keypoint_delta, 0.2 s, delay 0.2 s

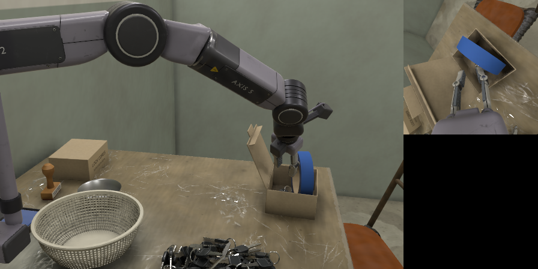R 174 342 747, 14 82 55, 71 31 -63, 25. Camera 437, 0 35 94, 100 0 0

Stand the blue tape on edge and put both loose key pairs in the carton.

R499444500500500500500500500
